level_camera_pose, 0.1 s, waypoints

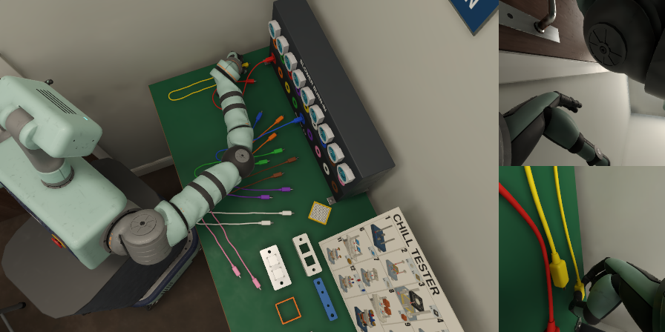R -16 1068 722, 59 77 25, -38 -1 93, 2, tips 16 28 91, 15 49 92, 6 37 55. L -520 874 485, 69 -72 6, 62 55 -56, 81, tips 13 10 103, 18 -89 104, 3 -90 105. Base. Camera 1875, 0 95 31, 100 0 0
R496767431559577525462499593002t500500500i500500500m500500500 L370719371569428506562555444081t500500500i500500500m500500500 B500500500

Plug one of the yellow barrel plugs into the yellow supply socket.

R497758428559577524463500593000t502522486i505480485m500500499
